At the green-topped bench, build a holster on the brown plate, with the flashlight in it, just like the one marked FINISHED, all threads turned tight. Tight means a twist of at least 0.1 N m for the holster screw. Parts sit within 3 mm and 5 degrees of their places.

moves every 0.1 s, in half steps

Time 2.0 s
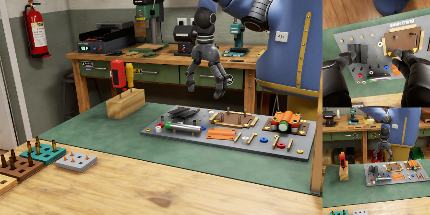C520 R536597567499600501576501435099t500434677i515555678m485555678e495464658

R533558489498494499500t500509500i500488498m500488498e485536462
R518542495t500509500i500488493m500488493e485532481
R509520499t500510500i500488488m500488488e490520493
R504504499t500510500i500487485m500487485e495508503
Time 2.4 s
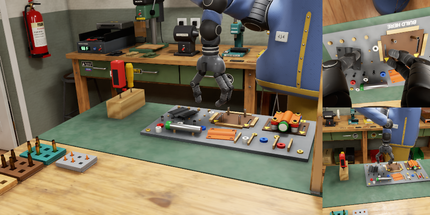C520 R539605566500600500577500436072t500445677i515539669m485539669e493469651

R502498501500498500500t500510498i500489489m500489489
Rt500512491i500490494m500490494
R503496499t500512486i500491498m500491498
Rt500512484i500494499m500494499
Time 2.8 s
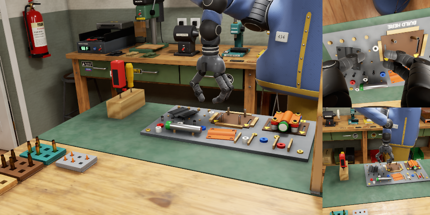C520 R539605566500600500578500437044t500461666i515527660m485527660e493469651

Rt500510490
R504496499t500508495
Rt500506499i500499500m500499500
R504496499t500505500
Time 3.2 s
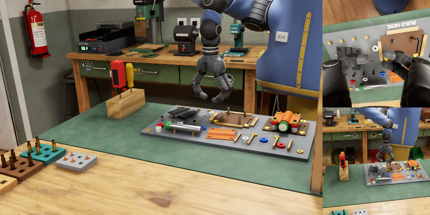C520 R540605566500600500578500437032t500471658i515525660m485525660e493469651

Rt500499500i500499500m500499500
Rt500499499i500498499m500498499
Rt500503500i500499500m500499500
R503508499t500503500
R503526499t500505499i500498499m500498499
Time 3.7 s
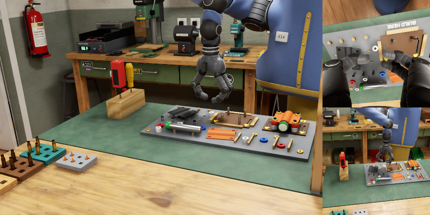C520 R540605566500600500578500437028t500473658i515523660m485523660e493470650

R503540499t500501500i500501500m500501500
R503546499501502498500
R503542499t500500501e485530489
R504530501e490520491
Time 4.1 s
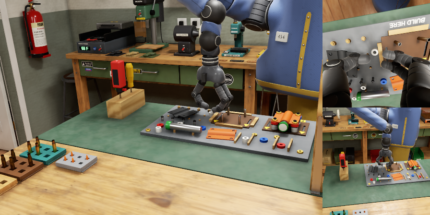C520 R540615565501600501577500436027t500474658i515524660m485524660e490476646

R504516501e492512498
hold
hold
hold
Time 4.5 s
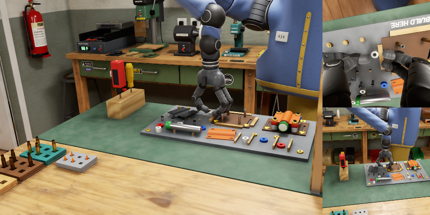C520 R540617566501600501577500436027t500475658i515524660m485524660e490477645

Rt500505500i500496500m500496500
hold
Rt500505500i500496500m500496500
Rt500503500i500496500m500496500
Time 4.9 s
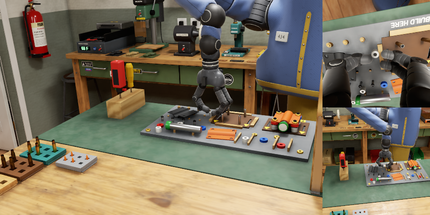C520 R540617566501600500577500436018t500480658i515520660m485520660e490477645

Rt500502500i500496500m500496500
Rt500503500i500496500m500496500
Rt500498500i500496501m500496501
Ri500496501m500496501
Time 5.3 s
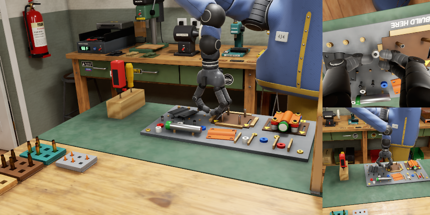C520 R540617566501600500577500436013t500480659i515516660m485516660e490477645

Ri500495500m500495500
Ri500495500m500495500
Ri500495500m500495500
Ri500495500m500495500
